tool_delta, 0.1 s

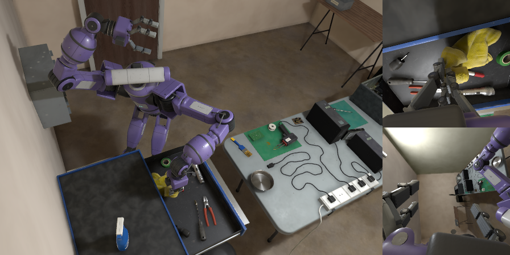R -76 750 1087, 97 22 -6, -20 95 25, 128. L 74 1430 759, 0 100 1, -45 -1 90, 0. Camera 1555, 8 76 64, 99 -11 0

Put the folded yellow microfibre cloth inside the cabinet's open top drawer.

R500500500 L500463529501500500500
